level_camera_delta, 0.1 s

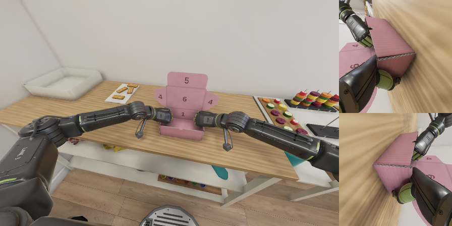R 176 465 425, 15 72 67, -98 3 18, 4, tips 12 38 122, 20 57 123, 4 58 123, -12 58 122, -28 59 109. L -30 474 460, 1 72 69, -98 -12 13, 7, tips 15 -36 123, 21 -57 125, 4 -57 125, -13 -55 122, -28 -57 109. Base. Head 8 43. Camera 496, 0 68 73, 100 0 0

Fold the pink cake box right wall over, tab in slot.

R500519500501499499496t505512495i500495499m500499500r500500500l500500500 L497513500505501500494t501492498i500502499m500501499r500502500l500500500 B500500500 E500500
